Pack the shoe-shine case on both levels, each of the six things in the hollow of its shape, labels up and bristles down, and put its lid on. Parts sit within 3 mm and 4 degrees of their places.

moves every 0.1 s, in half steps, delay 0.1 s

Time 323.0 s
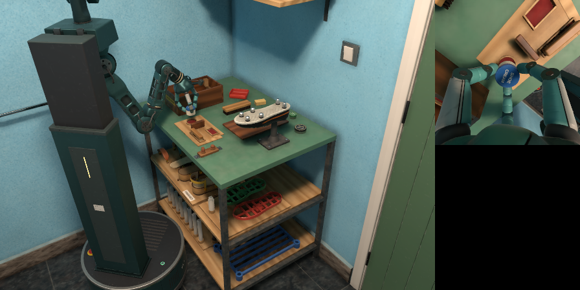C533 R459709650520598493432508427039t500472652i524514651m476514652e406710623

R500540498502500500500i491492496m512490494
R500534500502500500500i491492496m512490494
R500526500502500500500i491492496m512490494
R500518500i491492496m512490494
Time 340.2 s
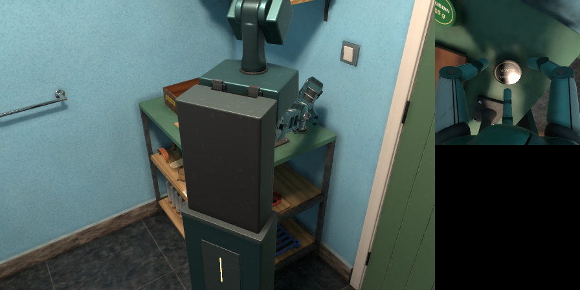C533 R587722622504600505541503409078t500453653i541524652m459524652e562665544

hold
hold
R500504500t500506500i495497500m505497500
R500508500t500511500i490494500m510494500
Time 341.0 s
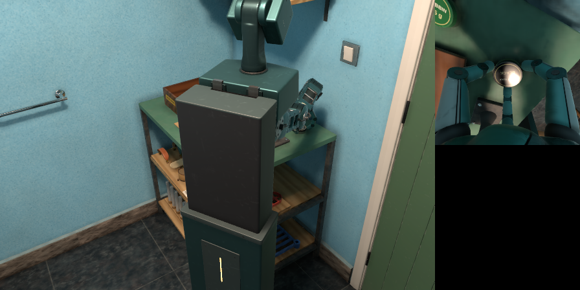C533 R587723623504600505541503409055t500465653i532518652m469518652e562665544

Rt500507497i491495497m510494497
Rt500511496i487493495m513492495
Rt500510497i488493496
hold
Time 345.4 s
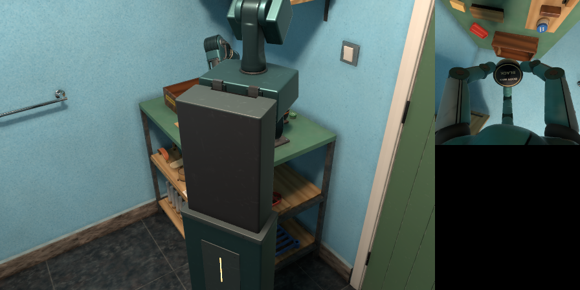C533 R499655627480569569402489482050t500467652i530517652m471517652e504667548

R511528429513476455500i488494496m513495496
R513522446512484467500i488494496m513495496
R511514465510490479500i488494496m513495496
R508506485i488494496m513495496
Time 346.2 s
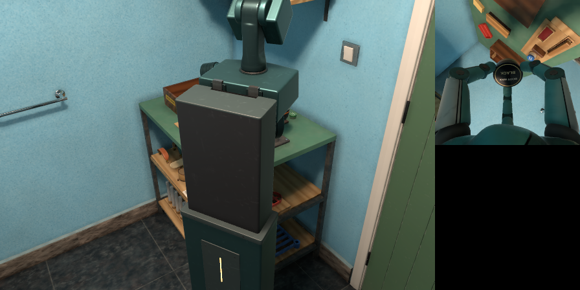C533 R502661610491567573411528464051t500467652i530517652m471517652e502686534

Ri488494496m513496496 B499500497
Ri488494496m513496496 B498500493
Ri488494496m513496496 B496500487
Ri488494496m513496496 B494500481
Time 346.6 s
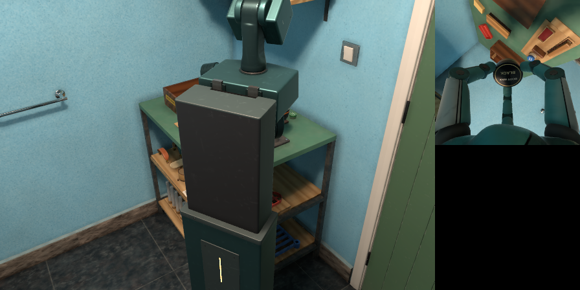C533 R503661610492567573411528464051t500467652i530517652m471517652e503687534

Ri488494496m513496496 B492500475
R502498499i488494496m513496496 B491500470
Ri488494496m513496496 B490500465
Ri488494496m513496496 B488500460
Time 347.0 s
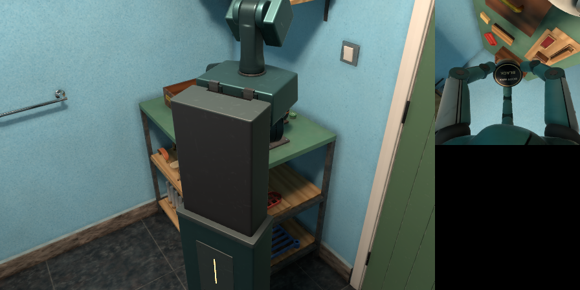C533 R512661608497567574409528471051t500467652i530517652m471517652e507686532

R502500499i488494496m513496496 B486501455
Ri488494496m513496496 B485501451
Ri488494496m513496496 B484501447
Ri487494496m513496496 B482501443
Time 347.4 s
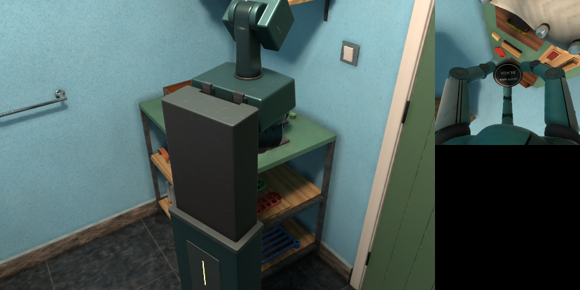C533 R529661602506567574405528483051t500467652i530517652m471517652e514686528

R501500501i487494496m513496496 B481501438
Ri487494496m513496496 B480501434
R501498499i487494496m513496496 B479501431
Ri487494496m513496496 B477502428
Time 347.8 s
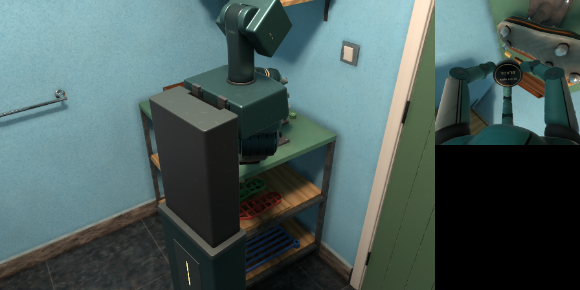C533 R551661592519567571404528500051t500467652i530517652m471517652e522686521

Ri487494496m513496496 B477502425
Ri487494496m513496496 B476502422
Ri487494496m513496496 B475502420
Ri487494496m513496496 B474502418
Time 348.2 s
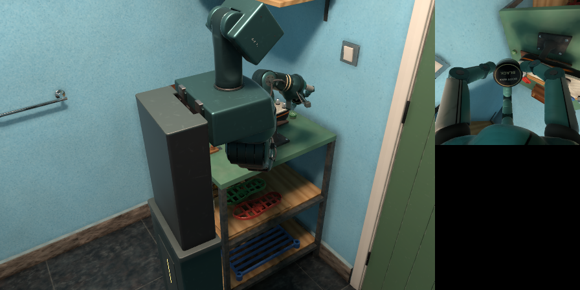C533 R574661572535567565406528521051t500467652i530517652m471517652e531686510

Ri487494496m513496496 B474502417
Ri487494496m513496496 B474502415
Ri487494496m513496496 B474502414
Ri487494496m513496496 B473503413
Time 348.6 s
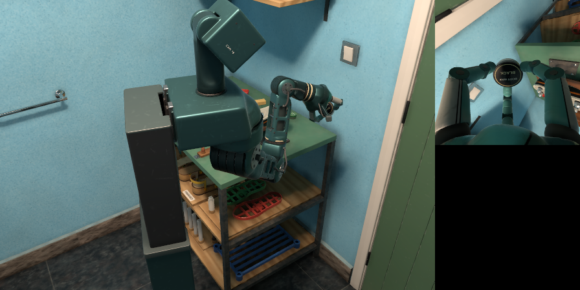C533 R594661546550567555415528544051t500467652i530517652m471517652e537686496

Ri487494496m513496496 B473503413
Ri487494496m513496496 B473503414
Ri487494496m513496496 B473502416
R500500500i487494496m513496496 B473503416
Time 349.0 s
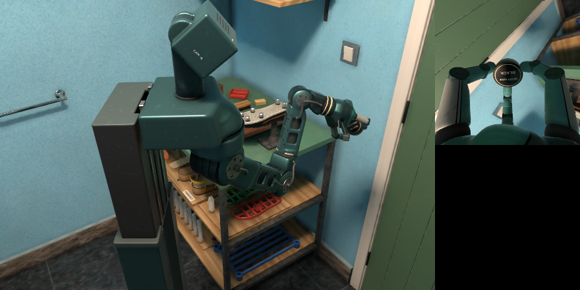C533 R608661513562567540429528565051t500467652i530517652m471517652e540686480

Ri487494496m513496496 B474503416
Ri487494496m513496496 B475503418
Ri487494496m513496496 B475502421
Ri487494496m513496496 B475502422
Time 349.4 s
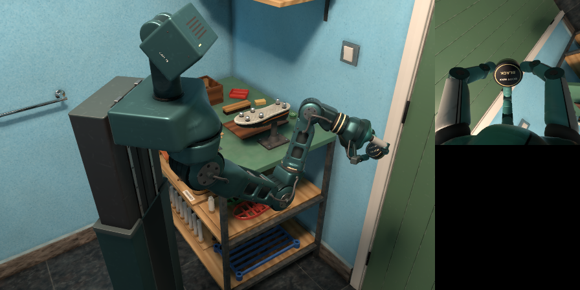C533 R613661479570567523448528581051t500467652i530517652m471517652e538686465

Ri487494496m513496496 B476502423
Ri487494496m513496496 B477502425
Ri487494496m513496496 B478502428
Ri487494496m513496496 B479502432
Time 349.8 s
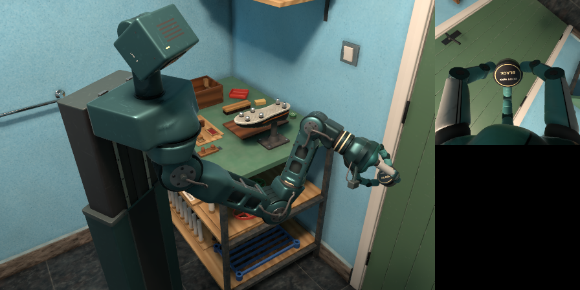C533 R609661448574567506468528591051t500467652i530517652m471517652e533686451

Ri487494496m513496496 B481502435
R500500503i487494496m513496496 B482502439
Ri487494496m513496496 B482502443
Ri487494496m513496496 B483502448
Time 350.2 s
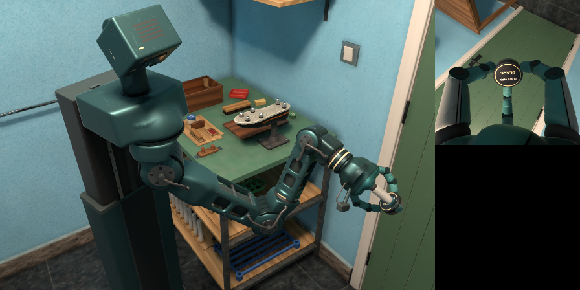C533 R600661423573567491487528595051t500467652i530517652m471517652e527686441

Ri487494496m513496496 B485502452
Ri487494496m513497496 B487502457
Ri487494496m514497496 B489502462
Ri487494496m514497496 B490502466
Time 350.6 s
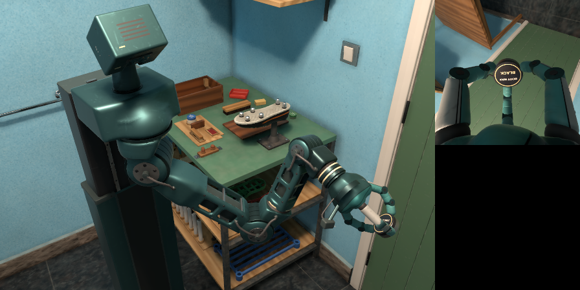C533 R591661406571567480501528596051t500467652i530517652m471517652e521686434

R502500501i487494496m514497496 B491502470
Ri487494496m514497496 B493502476
Ri487494496m514497496 B495501482
Ri487494496m514497496 B496501486
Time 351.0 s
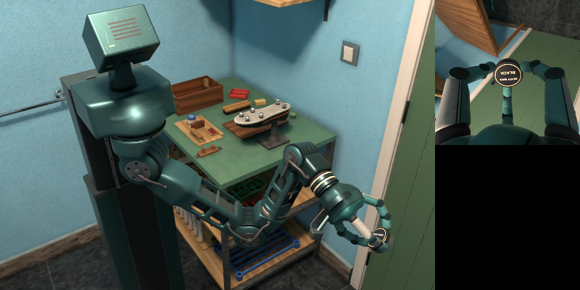C533 R584661396569567474509528596051t500467652i530517652m471517652e517686431

Ri487494496m514497496 B498501490
R500500500i487494496m514497496 B499501496
Ri487494496m514497496 B495501501
Ri487494496m514497496 B488501506
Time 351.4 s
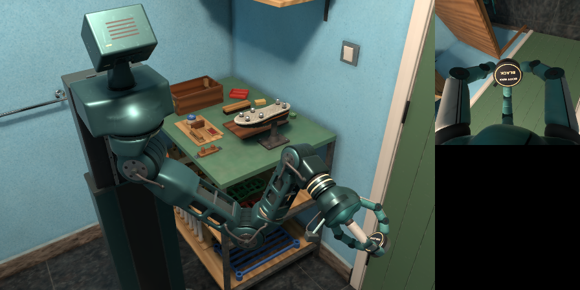C533 R582661394568567472512528595051t500467652i530517652m471517652e515686430

R498498503i487494496m514497496 B481501515
Ri487494496m514497496 B474501524
R498498506i487494496m514497496 B466500533
R499498504i487494496m514497496 B459499540
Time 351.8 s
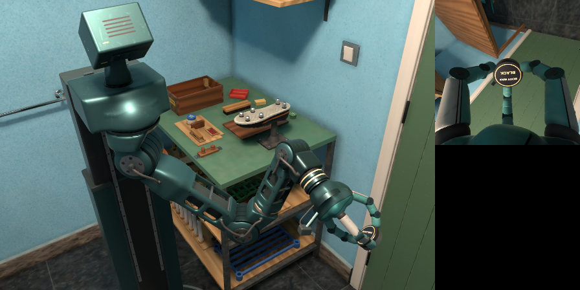C533 R579661401569567473511527596051t500467652i530517652m471517652e512686437

Ri486494496m514497496 B453498544
Ri486494496m514497496 B447498546
R498498503i486494496m514497496 B442497549
Ri487494496m514497496 B438496552
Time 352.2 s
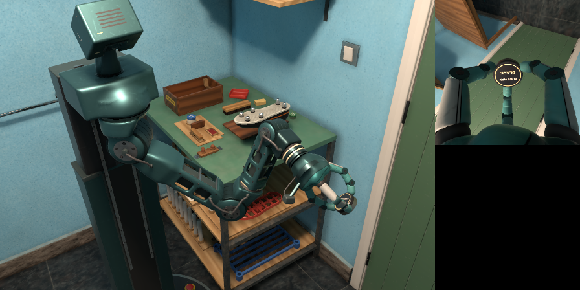C533 R573662431571567480501528596050t500467652i530517652m471517652e502686461

Ri487494496m514497496 B434495553
Ri487494496m514497496 B431495552
Ri486494496m514497496 B429495552
Ri486494496m514497496 B428494552
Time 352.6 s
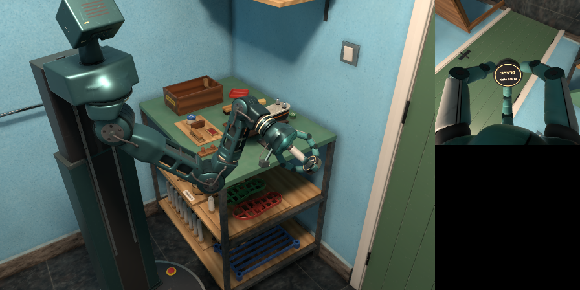C533 R559662474573567490488528595050t500467652i530517652m471517652e485686493

Ri487494496m514497496 B427494551
Ri487494496m514497496 B427494548
Ri487494496m514497496 B427495545
R499498498500498500500i486494496m514497496 B429495543
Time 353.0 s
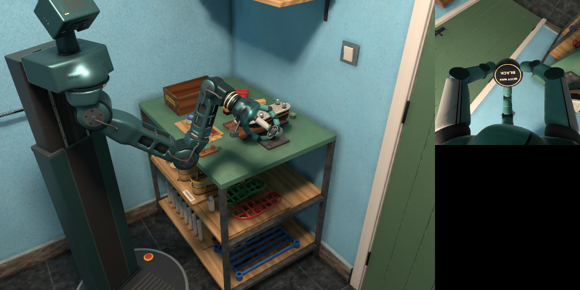C533 R537661518574567501473528592050t500467652i530517652m471517652e461686525

Ri486494496m514497496 B433496541
Ri487494496m514497496 B437496539
Ri487494496m514497496 B440496537
Ri487494496m514497496 B445496534
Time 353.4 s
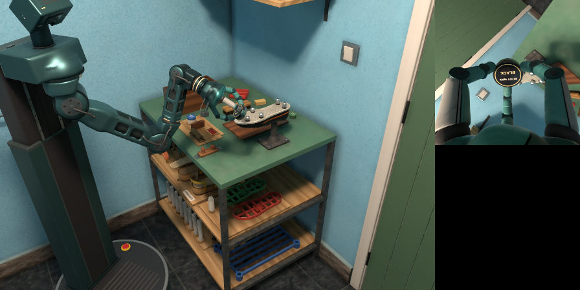C533 R510661554573567512460528587050t500467652i530517652m471517652e435686551

Ri486494496m514497496 B450497529
Ri486494496m514497496 B456497524
R502502495i486494496m514497496 B463498520
Ri487494496m514497496 B470498515
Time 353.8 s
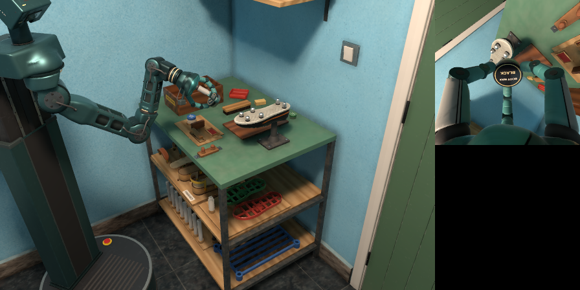C533 R487661580571567519451528583050t500467652i530517652m471517652e412686568

Ri487494496m514497496 B477499509
Ri487494496m514497496 B484499504
Ri486494496m514497496 B492499500
Ri486494496m514497496 B499499502
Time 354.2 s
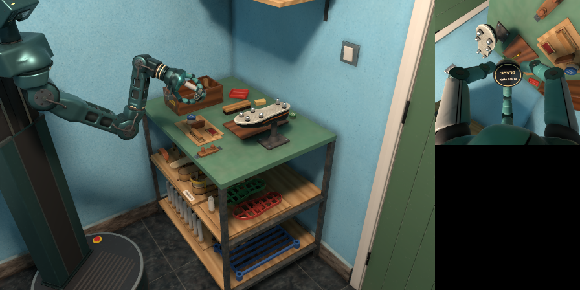C533 R475661590570567523447528580050t500467652i530517652m471517652e401687575

Ri486494496m514497496 B506499510
Ri487494496m514497496 B513499523
Ri487494496m514497496 B519500538
Ri486494496m514497496 B525500552
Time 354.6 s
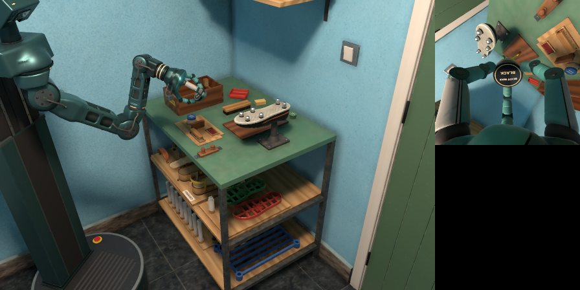C533 R476661590570567524447528580050t500467652i530517652m471517652e402687575

R501500504t500508498i486494496m514497496 B530501561
Ri486494496m514497496 B535502571
Ri487494496m514497496 B539503579
Ri487494496m514497496 B543504583
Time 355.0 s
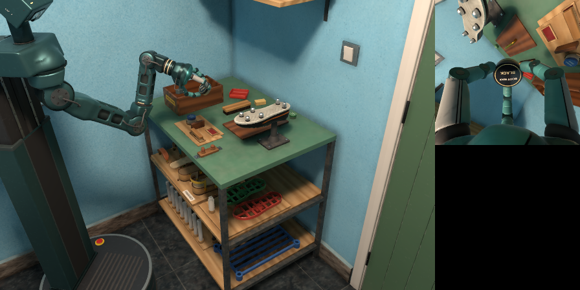C533 R480661608566567533436528571050t500467652i530517652m471517652e409686582

R500502502i486494496m514497496 B546504587
Ri486494496m514497496 B548505588
Ri486494496m514497496 B548505589
Ri487494496m514497496 B548505587
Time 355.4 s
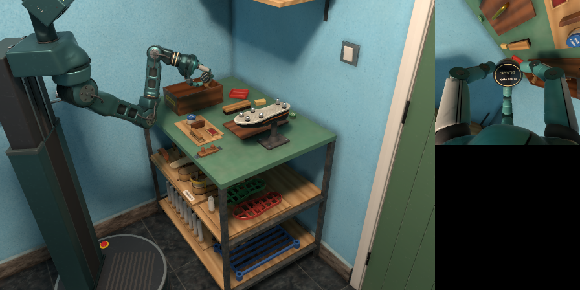C533 R480661638556567548421528554050t500467652i530517652m471517652e417686596

Ri487494496m514497496 B547505583
Ri486494496m514497496 B545505579
Ri486494496m514497496 B542505573
Ri486494496m514497496 B538504565
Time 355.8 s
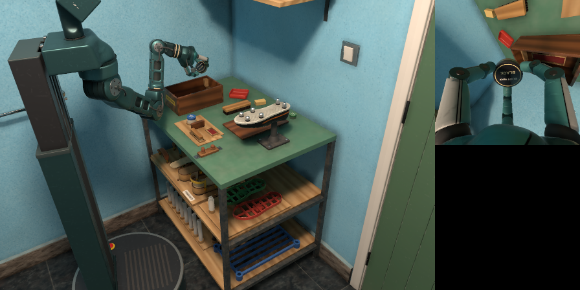C533 R473661668543567560410528534051t500467652i530517652m471517652e422686612

R498498499i486494496m514497496 B534504555
Ri487494496m514497496 B529503546
R499498497i487494496m514497496 B523503535
R501498498i486494496m514497496 B516502524
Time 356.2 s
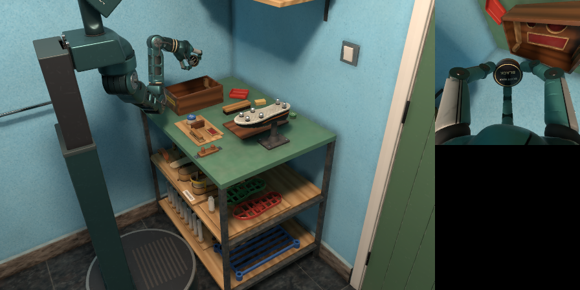C533 R463661688532567567405528517051t500467652i530517652m471517652e423686624

Ri486494495m514497496 B510502514
R500498496i486494496m514497496
Ri486494496m514498496
Ri487494496m514498496
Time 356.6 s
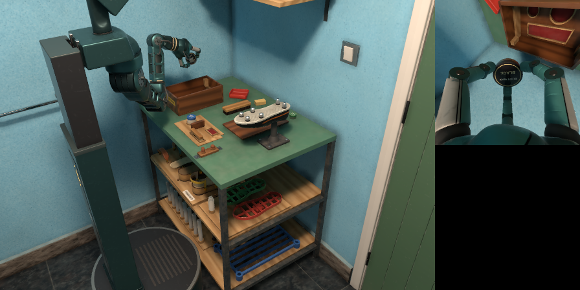C533 R461661694528567568405528512050t500467652i530517652m471517652e424686628

Ri487494496m514498496
Ri486494495m514498496
Ri486494495m514498496
Ri486494495m514498496
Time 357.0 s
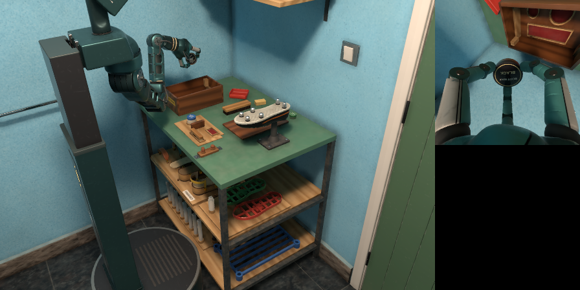C533 R461661693528567568405528512051t500467652i530517652m471517652e424687627

Ri487495496m514498496
Ri488495496m514498496
Ri487495496m514498496
R500502500i487494496m514498496 B500500500
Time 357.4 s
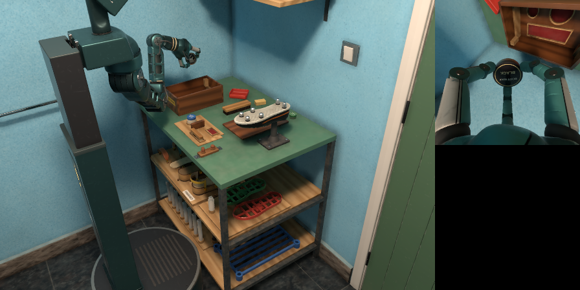C533 R461661694528567568405528512050t500467652i530517652m471517652e424687627

R500510504493500503500i486494496m514498496
R501522510485500505500i487494496m514498496
R502538516474500507500i487494496m514498496
R500552519465498511500i487494496m514498496
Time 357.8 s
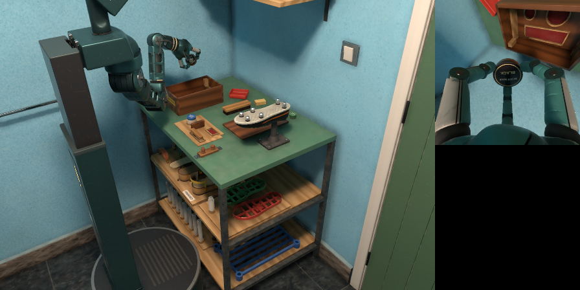C533 R461664695527571565404527511050t500467652i530517652m471517652e424686628

R497566519454498516500i486494496m514498496
R496576514447500520500i486494496m514498496
R494576506444500521500i487494496m514498496
R492570497445500519500i486494496m514498496
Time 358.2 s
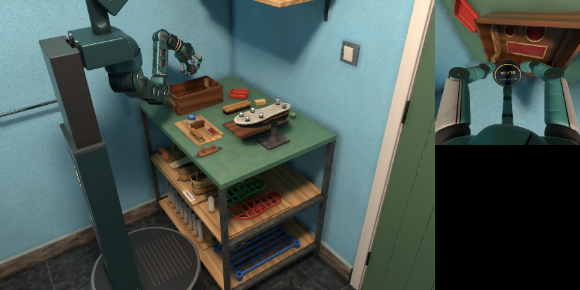C533 R460678697518591538402518503051t500467652i530517652m471517652e426679633

R492556490451500516500i486494496m514498496
R491542487462500514500i486494496m514498496
R493528488475500510500i486494496m514498496
R497516491484500506500i486494496m514498496
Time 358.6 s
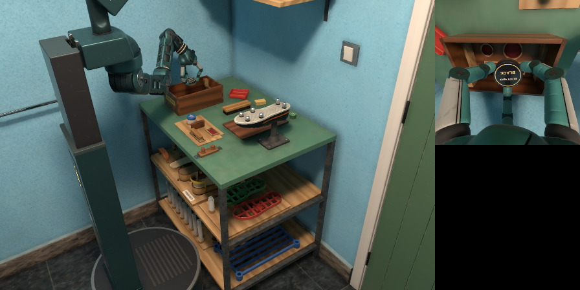C533 R458691695506600503400506498050t500467652i530517652m471517652e428670638

R499506494492500505500i486494495m514498496
Ri486494495m514498496
R500500500i486494495m514498496
Ri487495496m514498496
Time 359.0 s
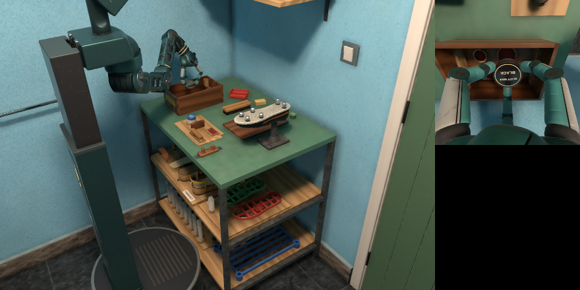C533 R457694693502600495400502498050t500467652i529517652m471517652e428668639

Ri488495496m514498496
Ri487495496m514498496
Ri487494496m514498496
Ri486494496m514498496
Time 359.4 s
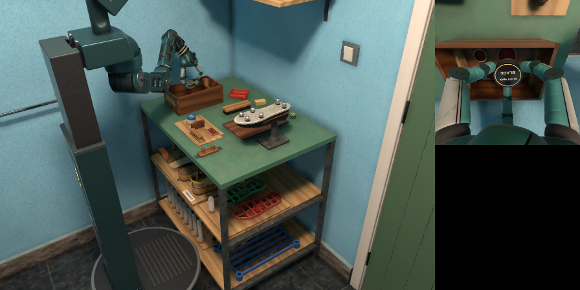C533 R457694694503600495400502498051t500467652i530517652m471517652e428668639

Ri486494496m514498496
Ri487494496m514498496
Ri486494496m514498496
Ri486494496m514498496
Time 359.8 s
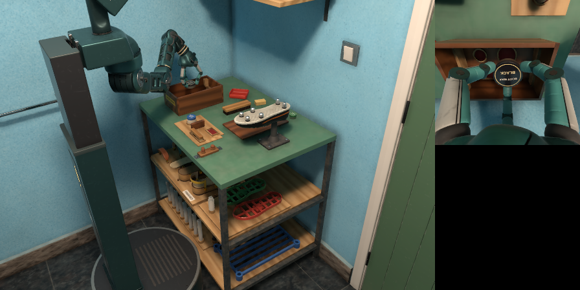C533 R457694694503600495400502498051t500467652i530517652m471517652e428668639

R500502500i486494495m514498496
R500514500498500499500i486494495m514498496
R502532501i486494496m514498496
R501554503501500498500i487495496m514498496
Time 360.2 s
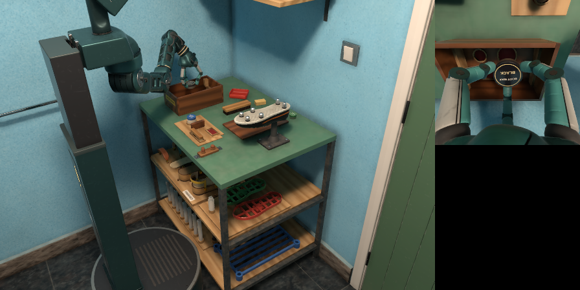C533 R457695694503600495400503498050t500467652i529517652m471517652e428669639

R501568503501500498500i487495496m514498496
R500574500i487494496m514498496
R501570498i487494496m514498496
R501562498i487494496m514498496
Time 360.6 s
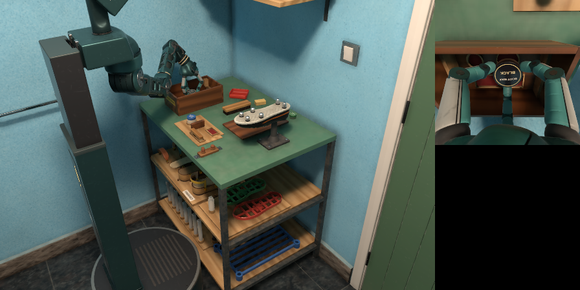C533 R458708694504600495400504498050t500467652i529517652m471517652e427674636

R501548498i487494496m514498496
R501534498i487494496m514498496
R501524498i487494496m514498496
R500514500i487494496m514498496
